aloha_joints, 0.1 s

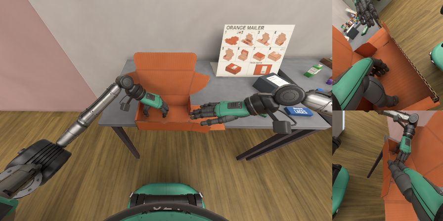R joints 57 86 -61 130 104 -51 -31, 361 -194 870, -10 6 -99, 40 92 2, 30, tips 55 104 74, 27 143 97, 4 153 102, -17 142 101, -40 122 85. L joints 44 28 -39 96 72 -81 -51, 475 53 797, 1 0 -100, 1 100 0, 68, tips 15 -5 124, 21 -88 125, 4 -87 125, -13 -88 122, -27 -91 109. Torso joints 213. Base. Head 0 43. Camera 148 -1 1255, 61 0 -79, 0 -100 0
[0.772, 0.496, -0.688, 1.669, 1.260, -1.416, -0.883, 0.71, 0.015, -0.005, 0.124, 0.021, -0.088, 0.125, 0.004, -0.087, 0.125, -0.013, -0.088, 0.122, -0.027, -0.091, 0.109, 0.999, 1.502, -1.057, 2.268, 1.821, -0.882, -0.535, 0.31, 0.055, 0.104, 0.074, 0.027, 0.143, 0.097, 0.004, 0.153, 0.102, -0.017, 0.142, 0.101, -0.040, 0.122, 0.085, 0.213, 0.000, 0.000, 0.000, 0.001, 0.751]

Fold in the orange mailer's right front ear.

[0.763, 0.494, -0.694, 1.649, 1.257, -1.409, -0.898, 0.69, 0.015, -0.008, 0.125, 0.021, -0.087, 0.125, 0.004, -0.087, 0.125, -0.013, -0.088, 0.122, -0.028, -0.091, 0.109, 0.911, 1.704, -1.138, 2.328, 2.098, -0.695, -1.013, 0.31, 0.055, 0.103, 0.075, 0.027, 0.143, 0.097, 0.004, 0.153, 0.102, -0.017, 0.145, 0.097, -0.040, 0.122, 0.085, 0.213, 0.000, 0.000, 0.000, 0.001, 0.750]
